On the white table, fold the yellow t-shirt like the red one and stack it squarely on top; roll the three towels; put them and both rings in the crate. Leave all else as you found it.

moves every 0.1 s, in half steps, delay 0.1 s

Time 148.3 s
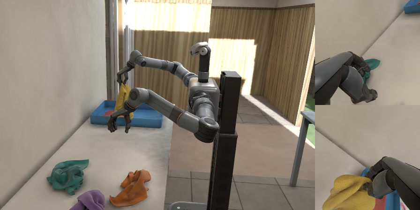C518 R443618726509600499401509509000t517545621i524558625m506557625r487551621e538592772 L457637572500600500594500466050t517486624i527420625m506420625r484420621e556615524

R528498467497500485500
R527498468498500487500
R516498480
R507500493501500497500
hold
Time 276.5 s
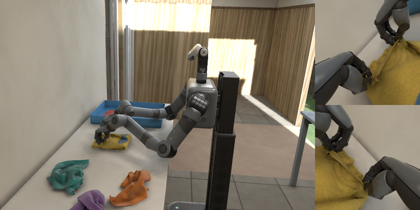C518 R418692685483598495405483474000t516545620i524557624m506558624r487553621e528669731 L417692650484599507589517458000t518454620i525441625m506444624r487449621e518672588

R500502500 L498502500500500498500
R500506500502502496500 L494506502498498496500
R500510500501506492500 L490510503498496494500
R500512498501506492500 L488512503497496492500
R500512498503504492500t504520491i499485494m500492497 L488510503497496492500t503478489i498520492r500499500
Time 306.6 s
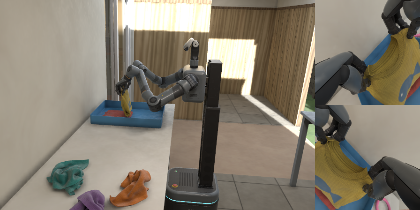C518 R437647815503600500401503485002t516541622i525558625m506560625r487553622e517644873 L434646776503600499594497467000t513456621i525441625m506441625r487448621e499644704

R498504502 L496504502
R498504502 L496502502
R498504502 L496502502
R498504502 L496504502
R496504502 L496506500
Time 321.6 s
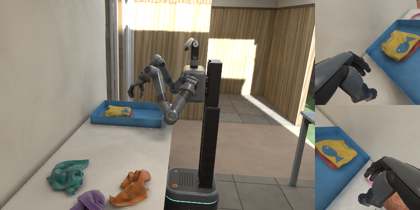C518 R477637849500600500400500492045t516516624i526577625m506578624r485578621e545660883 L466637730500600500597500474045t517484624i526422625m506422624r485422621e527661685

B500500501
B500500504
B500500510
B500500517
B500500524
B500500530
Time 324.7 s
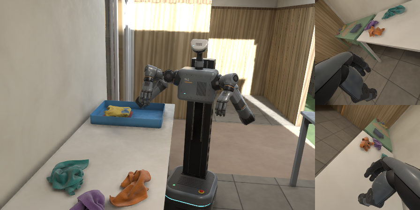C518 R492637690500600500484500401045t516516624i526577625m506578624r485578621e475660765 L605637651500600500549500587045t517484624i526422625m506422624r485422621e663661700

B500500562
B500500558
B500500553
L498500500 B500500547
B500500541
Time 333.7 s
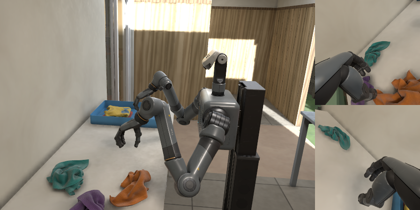C518 R482637652500600500400500491045t516516624i526577625m506578624r485578621e550660686 L472637532500600500597500474045t517484624i526422625m506422624r485422621e534661488

hold
hold
R496516462500492500500 B500500500
R491534427500482500500m500499500r500499500e487522467
R489540411500478500500
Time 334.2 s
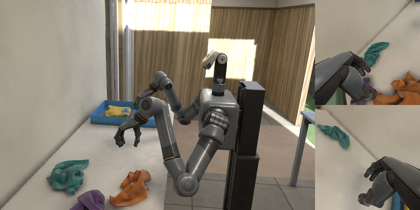C518 R482639649500600500401500489045t516516624i526577625m506578624r485578621e551660686 L472637533500600500596500473045t517484624i526422625m506422624r485422621e533661489

R487540411500478500500t500501500m500501500e492498497
R490540413500480500500i500499500m500499500e493490509
R492540414498480500500m500500501r500499500
R490540413498478500500t501505500i500497500m500499500
R489540411500478500500t500501500i500499500
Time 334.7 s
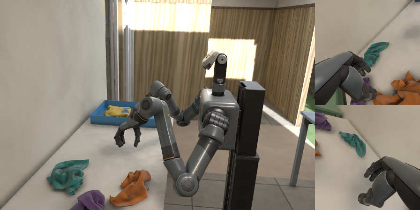C518 R479649626500600500405500470043t516517624i526577625m506577624r485577621e547662682 L472637533500600500596500473045t517484624i526422625m506422624r485422621e533661489

R489540411500478500500m500499500
R490540413498480500500m500499500r500499500
R490540413498480500500
R490538413498478502500t500501500
R490540413498478502500t500501500
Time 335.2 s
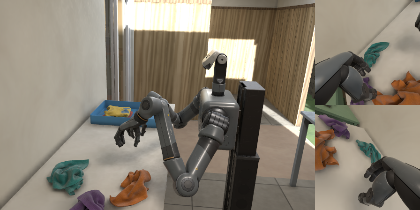C518 R477660602501600500412501452041t517518624i526575625m506576625r485576621e540663675 L472637533500600500596500473045t517484624i526422625m506422624r485422621e533661489

R488542415498480500500r500499500
R487548425500480500500i500499500m500499500
R486556435500478500500i500499500m500500501
R486562441498478500500m500499500
R486562441498478500500t500501500
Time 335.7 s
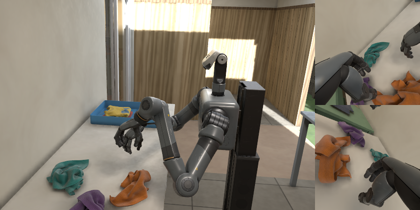C518 R474673580500600501424501435040t517519624i526575625m506575625r485575621e534664665 L472637533500600500596500473045t517484624i526422625m506422624r485422621e533661489

R486562441498478500500i500499500
R487560445498480500500m500499500
R493550467
R497542490
R500538502
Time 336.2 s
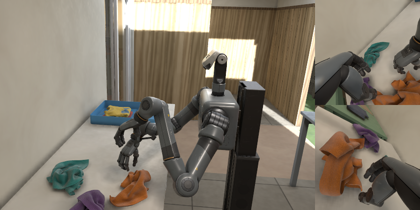C518 R471688566500600501436501423038t517520624i526574625m506574625r485575621e532665658 L472637533500600500596500473045t517484624i526422625m506422624r485422621e533661489

R500536502
R500536500
R500534500500498500500
R500520502
R500506502
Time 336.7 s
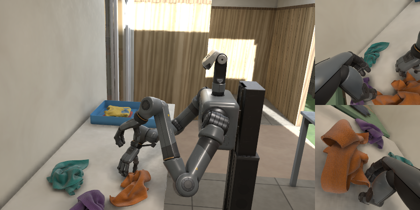C518 R471698566500600500437500423038t517520624i526574625m506574625r485575621e535667658 L472637533500600500596500473045t517484624i526422625m506422624r485422621e533661489

hold
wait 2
Rt500499500
Rt500501500r500495500
R500502500t501511498i500494499m500497499r501493500
Rt502522495i499488498m500494499
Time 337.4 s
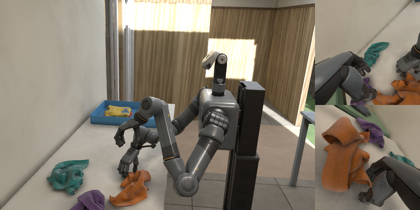C518 R471699566500600500437500422037t517520624i526574625m506574625r485572621e535667658 L472637533500600500596500473045t517484624i526422625m506422624r485422621e533661489

Rt503532489i499482495m500490497
Rt503527489i499483495m500490497r500497500
R500500502t502517493i499488497m500491498r500495500
Ri499489497m500494499r500495500
Rt502513495i499488497m500495500r500495500
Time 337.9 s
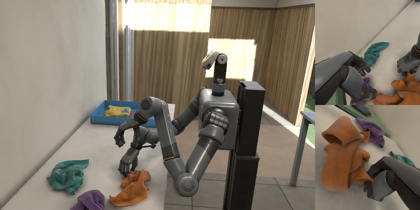C518 R471699566500600500437500422000t519546617i525560622m506561622r486565621e535667658 L472637533500600500596500473045t517484624i526422625m506422624r485422621e533661489

Rt502515493i499486495m500494499r500495500
Ri499485495m500494499r500495500
R502500500t502516492i499484494m500494498r500496500
Rm500494498
Rt502517492i499484494m500494498r500498500
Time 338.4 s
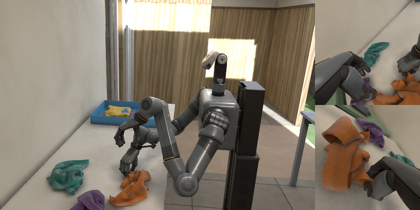C518 R471699566500600500437500422000t519547618i525559623m506558622r486558621e535667659 L472637533500600500596500473045t517484624i526422625m506422624r485422621e533661489

R500500502i499483494m500494498r500498500
Rt502518492m500494498
Rt502518491i499482493m500493498r500498500
R500502500t502519490
Ri498481492m500492497r500498500
Rt502520490
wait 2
Ri498479492r500499500
hold
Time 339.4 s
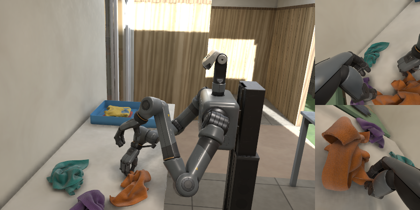C518 R471699566500600500437500422000t517549618i525559624m506554622r487554621e535667659 L472637533500600500596500473045t517484624i526422625m506422624r485422621e533661489

R500498502
R499480506498502502500t504519490m500494498r500499500 L500500498
R497462508 L500500496e501506508
R499468506i498480491r500499500
Rm500493497r500499500 L500500500500502500500
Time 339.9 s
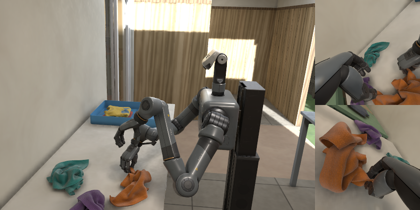C518 R471694567499600499436499423000t516550619i524558625m506553623r487552621e535667660 L472637532500600500596500473045t517484624i526422625m506422624r485422621e533662489

Rt505520489i498480491
hold
hold
Rr500499500
R500498500 L502498500
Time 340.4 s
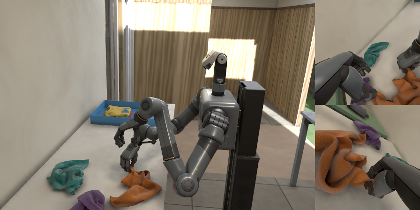C518 R471693567499600499436499423000t516550619i524558625m506553623r487551621e535666660 L472637532500600500596500473045t517484624i526422625m506422624r485422621e533662490

R502498500
L500498500
hold
hold
hold
R499476506498502502500 L494502499500500502500e507498491
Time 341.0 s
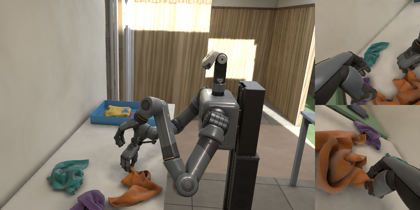C518 R471693567499600499436499423000t516550619i524558625m506553623r487550621e535666660 L472637532500600500596500473045t517484624i526422625m506422624r485422621e533662490

R495454511496502504500 L489502495502502504500e512494483
R495444513494502505500 L487502493502504504500e514494481
R497444512 L487504493501504506500e514494481
R495444513496502502500 L487504495501504506500e514494481
R495446513496502502500 L487504495502504504500e512492483
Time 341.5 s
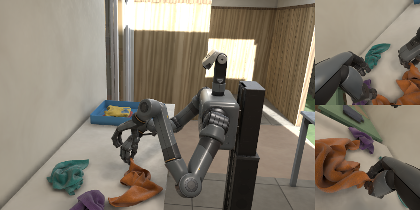C518 R470681570496600496435495424000t516550619i524558625m506553623r487550621e533665662 L469638531496600501595504470045t517484624i526422625m506422624r485422621e536660486

R495446511496502504500 L487502495502504504500e512492483
R495442513496502504500 L487504495502504504500e513494485
R492436521493506507500 L489502495503506506500e513500491
R489428531491508509500 L492502499503510506500
R489424537489508511500 L494502501503512506500
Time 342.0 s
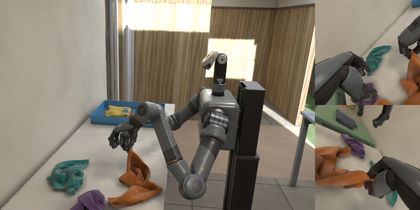C518 R468665574491599491433487427000t516550619i524558625m506553623r487550621e531662664 L465638530492600503593509466045t517484624i526422625m506422624r485422621e539659482

R489422537489508513500i498479491 L494502503503510506500
R487424535489510513500 L494502501503510506500
R487422535489510511500 L494500499503510506500
R489422535489510511500 L494502499503510506500
R489424535489510513500 L492502501503512506500
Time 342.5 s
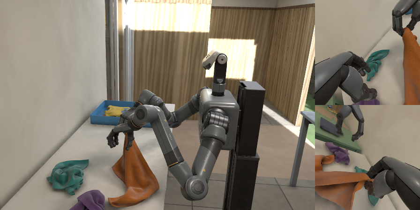C518 R464644584479596482429473435000t516549619i524558625m506553623r487550621e531659668 L463639530487599507589514457045t517484624i526422625m506422624r485422621e541661483

R487424535489510513500 L492502501503512506500
R487424535489508511500 L494502501505510506500
R489424535489508511500 L494502501505510506500
R489422535489510513500 L494502501503510506500
R487422533489510515500 L496502502503512506500
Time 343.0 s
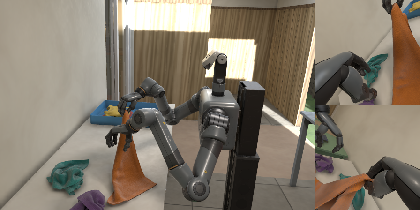C518 R460623593467591475428458445000t516549619i524558625m506553623r487550621e528655671 L461639530483598511583520448045t517484624i526422625m506422624r485422621e543663484

R487422529489510515500 L496500504505512506500
R487420529490510517500 L496500504504514504500
R487420529492510517500 L496500504504514504500
R487420529492508517500 L499500506505512506500
R487420529490508517500 L499500506505512506500
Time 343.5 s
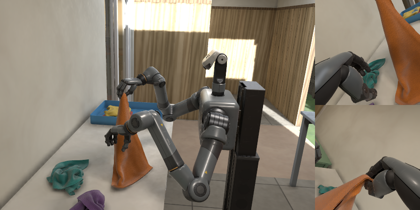C518 R456602601452582470431443455000t516549619i524558625m506553623r487550621e524649672 L460640532480597517575526439045t517484624i526422625m506422624r485422621e544664485

R487420529490510517500 L498500504504514504500
R487420529489510515500 L496500504504514504500
R487420527489510515500 L496500504505512506500
R487420527492510517500e479472492 L496500504505512506500
R487420529492510517500 L499500506504514504500
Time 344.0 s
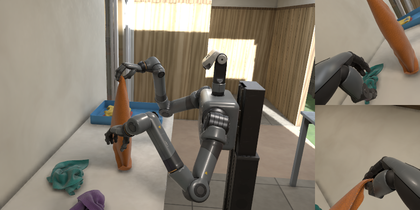C518 R451580609438572468436430467000t516549619i524557625m506552623r487550621e519642672 L459640533478595523566532432045t517484624i526422625m506422624r485422621e544665487

R489426527492508517500 L499500506502512504500
R492454517493506511500 L498500502502508502500
hold
L500498500500500500500
hold
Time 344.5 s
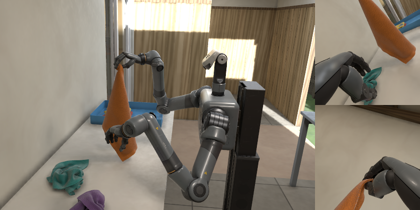C518 R449567614430564468442423474000t516549619i524557625m506552623r487550621e515636670 L459640534478594527560534428045t517484624i526422625m506422624r485422621e543666487

hold
hold
hold
hold
hold
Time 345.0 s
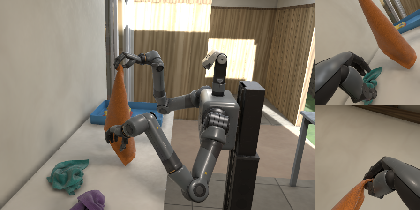C518 R449567614430564468442423474000t516549619i524557625m506552623r487550621e515636670 L459640534478594527560534428045t517484624i526422625m506422624r485422621e543666487

hold
hold
hold
hold
hold
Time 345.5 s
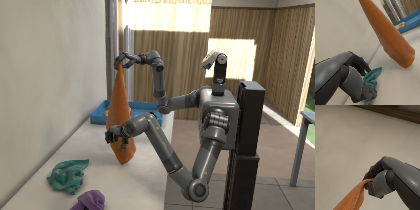C518 R449567614430564468442423474000t516549619i524557625m506552623r487550621e515636670 L459640534478594527560534428045t517484624i526422625m506422624r485422621e543666487

hold
hold
hold
hold
hold
